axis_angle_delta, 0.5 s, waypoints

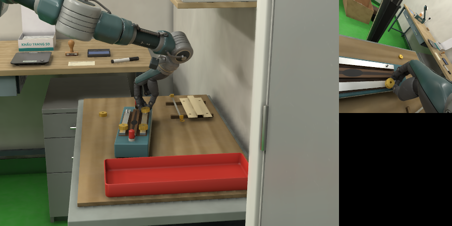R 527 -147 82, 2 2 -100, -78 62 0, 0, tips 10 43 121, 25 61 127, 6 53 123, -10 42 56, -22 42 51. Base. Camera 412 -1786 623, 10 94 -32, 99 -11 0

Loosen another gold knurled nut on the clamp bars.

position: -0.1 -0.8 0.0; rotation: -0.03 0.00 1.00 48.8; thumb: 0.7 1.1 -0.4; index: -0.3 -1.7 -0.6; middle: 0.0 -0.6 -0.2; ring: 0.0 0.0 0.0; little: 0.0 0.0 0.0
base: 0.0 0.0 -0.1
